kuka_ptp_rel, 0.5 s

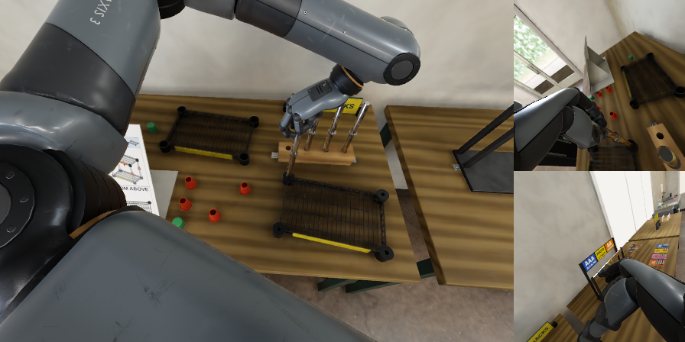R joints -9 41 47 131 -115 75 -114, 467 -345 410, 59 61 -53, 72 -70 0, 96, tips 17 -13 122, 29 106 123, 6 107 125, -18 107 121. L joints 101 46 -95 103 117 -105 -158, 486 118 238, 2 0 -100, 64 -77 2, 6, tips 17 -37 123, 24 -52 123, 6 -68 124, -14 -43 56. Torso joints 754. Base. Camera 111 33 644, 47 25 -85, 47 -88 0

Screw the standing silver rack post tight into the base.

R: PTP_REL {A1 0.11, A2 0.10, A3 -0.19, A4 -0.07, A5 -0.14, A6 -0.02, A7 0.10}
L: PTP_REL {A1 -0.13, A2 0.00, A3 0.08, A4 -0.91, A5 1.03, A6 0.04, A7 1.28}
L: GRIP(20.8)
L: SET_thumb({thumb_x -0.1, thumb_y 5.1, thumb_z 0.0})
L: SET_index({index_x 0.7, index_y -9.4, index_z 1.6})
L: SET_middle({middle_x 0.0, middle_y 1.6, middle_z 0.0})
L: SET_ring({ring_x 0.1, ring_y 2.1, ring_z 9.6})
